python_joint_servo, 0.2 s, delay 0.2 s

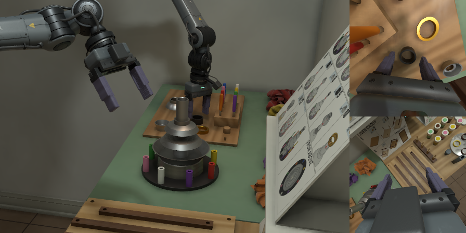R joints -18 58 -22 143 22 -88 61, 371 -335 1197, 56 -32 -77, -50 -86 0, 94. L joints 64 40 -121 70 -39 -4 -101, 437 348 894, 0 0 -100, -71 -71 0, 67. Torso joints 772. Camera 635 -1253 1561, -16 91 -39, 98 19 2
right.servo_j([-0.321, 1.010, -0.384, 2.502, 0.382, -1.530, 1.065])
right.gripper.move(0.094)
left.servo_j([1.126, 0.695, -2.108, 1.228, -0.687, -0.073, -1.758])
left.gripper.move(0.067)
torso.move(0.772)

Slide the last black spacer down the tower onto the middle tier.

left.servo_j([1.075, 0.649, -2.111, 1.137, -0.649, -0.048, -1.774])
